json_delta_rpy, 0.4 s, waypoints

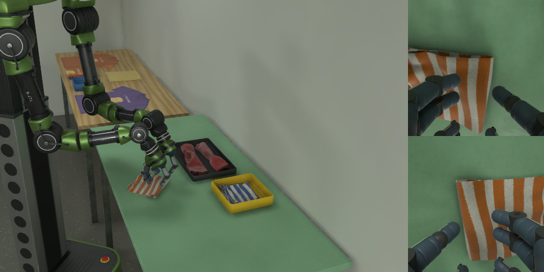R 515 -22 56, -7 13 -99, -100 4 7, 36, tips 0 -27 146, 12 26 147, -12 26 147. L 517 57 57, -8 -13 -99, 100 -6 -7, 36, tips 0 27 146, 12 -26 146, -12 -26 147. Base. Camera 1108 -1492 1014, -23 87 -43, 96 27 3

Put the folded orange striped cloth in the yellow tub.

{"right": {"position": {"x": 1.2, "y": 0.6, "z": -37.9}, "rotation": {"roll": -0.5, "pitch": 0.3, "yaw": 0.0}, "thumb": {"thumb_x": 0.0, "thumb_y": -0.4, "thumb_z": -0.1}, "index": {"index_x": 0.0, "index_y": 0.4, "index_z": -0.1}, "middle": {"middle_x": 0.0, "middle_y": -0.2, "middle_z": 0.0}}, "left": {"position": {"x": 3.6, "y": -1.3, "z": -37.9}, "rotation": {"roll": 0.8, "pitch": 0.7, "yaw": 0.0}, "grip": 0.28, "thumb": {"thumb_x": 0.0, "thumb_y": -0.1, "thumb_z": 0.0}, "index": {"index_x": 0.0, "index_y": 0.2, "index_z": 0.0}, "middle": {"middle_x": 0.0, "middle_y": 1.0, "middle_z": 0.0}}, "base": {"forward": 0.0, "left": 0.1, "turn_left": 0.0}}
